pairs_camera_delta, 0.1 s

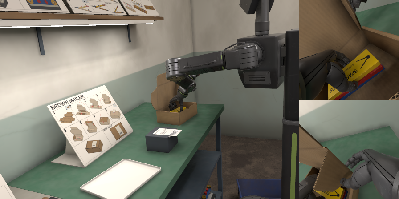R 180 -46 1733, -24 73 -63, -76 26 59, 34, tips 12 19 104, 20 63 105, 5 67 105, -8 34 51, -18 33 46. L 167 71 1638, 10 97 24, 78 8 -62, 40, tips 11 -13 104, 20 -66 105, 5 -66 105, -9 -36 47, -18 -35 42. Base. Camera 517, -9 -97 -24

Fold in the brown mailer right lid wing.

R: position x=+12 y=-3 z=+16 rotation rx=+1.7 ry=-1.9 rz=+0.6 grip=-4 thumb thumb_x=+0 thumb_y=+3 thumb_z=+0 index index_x=+0 index_y=+0 index_z=+0 middle middle_x=+0 middle_y=-1 middle_z=+0 ring ring_x=+0 ring_y=+0 ring_z=+5 little little_x=+1 little_y=-1 little_z=+4 | L: position x=-1 y=-3 z=-3 rotation rx=-0.1 ry=+0.0 rz=+0.0 grip=+2 thumb thumb_x=+0 thumb_y=+2 thumb_z=+0 index index_x=+0 index_y=+0 index_z=+0 middle middle_x=+0 middle_y=+0 middle_z=+0 ring ring_x=+0 ring_y=+0 ring_z=+0 little little_x=+0 little_y=+0 little_z=+0 | base forward=+0 left=+0 turn_left=+0.0
